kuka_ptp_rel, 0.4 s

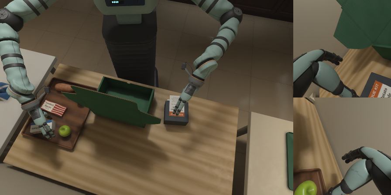R joints 66 66 -79 70 112 -25 -9, 630 -343 157, 20 9 -97, 90 38 22, 81, tips 13 -9 103, 18 88 104, 3 89 105. L joints 43 63 -41 99 79 -47 22, 555 239 194, 22 -14 -97, -82 51 -26, 81, tips 13 10 103, 20 -89 104, 5 -89 105. Torso joints 349. Base. Camera 818 98 903, -39 -1 -92, 2 100 -2

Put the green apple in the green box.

R: PTP_REL {A1 -8.34, A2 -6.47, A3 4.50, A4 -6.44, A5 -0.09, A6 4.16, A7 -8.97}
R: GRIP(78.2)
R: SET_thumb({thumb_x 0.1, thumb_y 3.0, thumb_z 1.2})
R: SET_index({index_x 0.0, index_y -3.4, index_z 1.1})
R: SET_middle({middle_x 0.0, middle_y -3.6, middle_z 0.0})
L: PTP_REL {A1 -0.02, A2 0.02, A3 0.01, A4 -0.01, A5 0.04, A6 0.03, A7 -0.05}
